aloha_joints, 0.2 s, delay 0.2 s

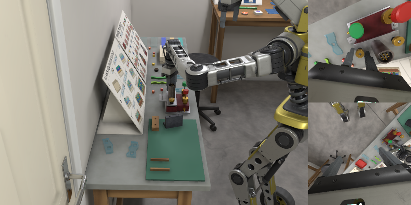R joints 132 7 -91 84 -49 98 -101, 339 36 363, 0 0 -100, 0 100 0, 110. L joints 74 52 -75 93 81 -92 45, 476 278 74, 0 0 -100, -9 100 0, 32. Torso joints 417. Camera -366 1484 889, 53 -67 -52, -78 -62 1
[1.296, 0.914, -1.313, 1.629, 1.407, -1.614, 0.779, 0.29, 2.306, 0.127, -1.596, 1.469, -0.849, 1.702, -1.758, 1.00, 0.417]

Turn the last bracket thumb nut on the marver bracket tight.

[1.272, 0.909, -1.282, 1.627, 1.394, -1.631, 1.647, 0.29, 2.306, 0.127, -1.597, 1.470, -0.849, 1.701, -1.758, 1.00, 0.417]
